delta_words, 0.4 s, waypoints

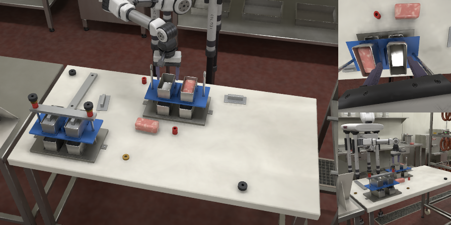R -17 1157 1427, 0 100 0, -100 0 7, 69. Base. Camera 2140, -1 69 72, 100 1 0

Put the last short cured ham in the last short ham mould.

R left 31 down 1 near 55 ccw 26 B500500500
